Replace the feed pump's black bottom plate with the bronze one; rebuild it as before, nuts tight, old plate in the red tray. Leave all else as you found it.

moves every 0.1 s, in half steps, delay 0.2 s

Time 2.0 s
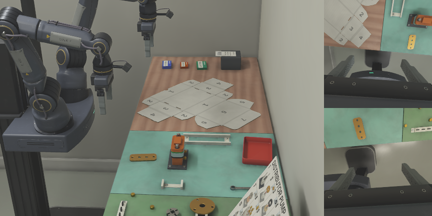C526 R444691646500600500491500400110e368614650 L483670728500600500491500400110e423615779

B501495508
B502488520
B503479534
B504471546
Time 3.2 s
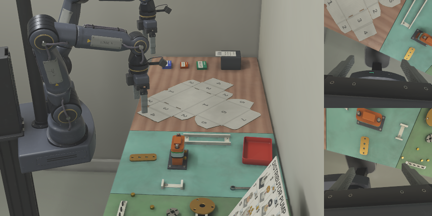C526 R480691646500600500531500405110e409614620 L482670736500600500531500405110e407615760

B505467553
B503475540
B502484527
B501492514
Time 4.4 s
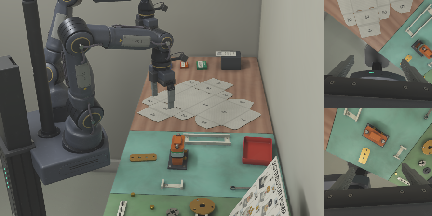C526 R495691652500600500548500412110e430614612 L481670741500600500548500412110e403615750

R525534536496604499460
R529544541496606499460
R529550544497606497460
R527552540497608495460
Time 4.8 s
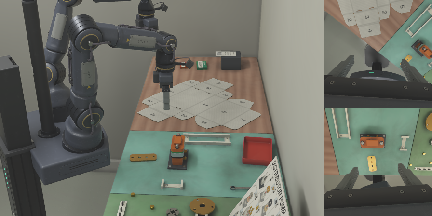C526 R500698659499600497482497402078e439613618 L481670741500600500548500412110e403615750

R525556536497606495460
R522558533497606495460
R519562531497606495500
R517566527495606493500
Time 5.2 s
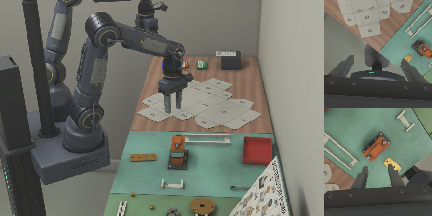C526 R506710667499600495418496443031e452614627 L481670741500600500548500412110e403615750

R512570520496606492500
R509566515496604492500
R504556508496602492500
R500542503496592492500
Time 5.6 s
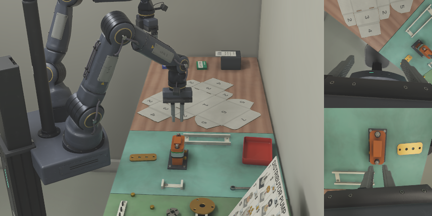C526 R509725671499600492402500517020e462617638 L481670741500600500548500412110e403615750

R498522499498558493500
R498506499
hold
R497498500
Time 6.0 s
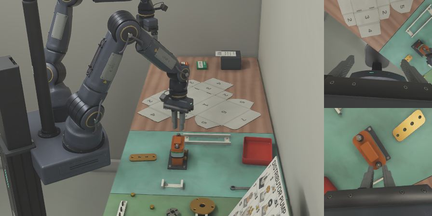C526 R510731672499600491419504558020e464618644 L481670741500600500548500412110e403615750

R497498500500500500500
hold
R497506500
R499520502
R497528500
R497526500
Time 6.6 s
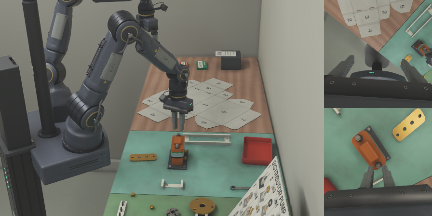C526 R510733672499600491419504558020e465619645 L481670741500600500548500412110e403615750

R497514500e507504513
R497506500e502502510
Re501500506
R498498499
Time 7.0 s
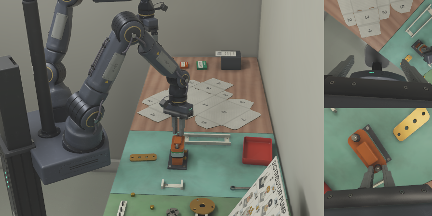C526 R509737672499600491419504558020e467620647 L481670741500600500548500412110e403615750

R498498499500500500480
hold
hold
hold
hold
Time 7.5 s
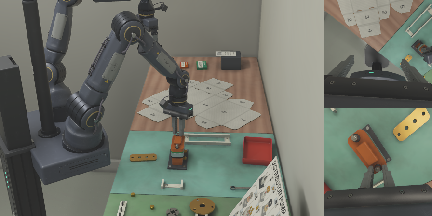C526 R509737672499600491419504558018e467620648 L481670741500600500548500412110e403614750

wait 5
R496498502
R496496502
hold
hold
R496496502502454504500
R496496502501406508500
